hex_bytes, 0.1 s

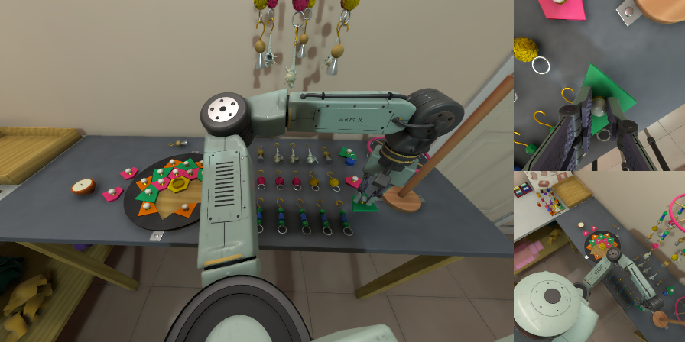R 302 387 288, 0 100 0, 75 0 -66, 16. Base. Head -13 45. Camera 463, 0 70 71, 100 0 0

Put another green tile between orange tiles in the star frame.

78074D7E68008027F1FF4800800800800800
